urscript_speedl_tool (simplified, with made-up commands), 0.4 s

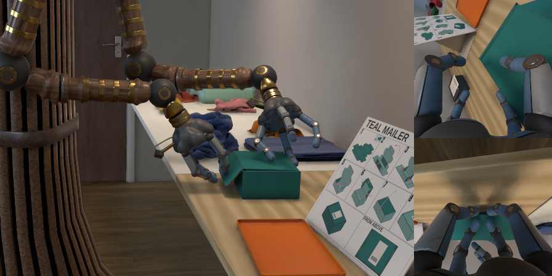R 45 477 1808, 58 81 6, 51 -41 76, 27, tips 0 -25 179, 25 0 178, 0 22 178, -22 0 178. L 259 399 1797, 26 64 -72, -95 30 -8, 109, tips 0 64 179, 65 0 178, 0 -65 179, -65 -1 179. Base. Camera 1323, 1 20 98, 100 -3 0

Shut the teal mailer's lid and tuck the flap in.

right: speedl(in_tool([-0.007, 0.003, -0.031, -0.09, -0.10, 0.02]), a=5)
right: rq_move(212)
right: set_thumb([0.000, 0.000, 0.000])
right: set_index([0.000, 0.000, 0.000])
right: set_middle([-0.002, 0.007, 0.003])
right: set_ring([-0.009, -0.002, 0.004])
left: speedl(in_tool([0.003, -0.008, 0.004, -0.11, 0.00, -0.11]), a=5)
left: rq_move(112)
left: set_thumb([0.000, 0.000, 0.000])
left: set_index([0.000, 0.000, 0.000])
left: set_middle([0.000, 0.000, 0.000])
left: set_ring([0.000, 0.002, 0.000])
set_base([0.000, 0.000, 0.000])
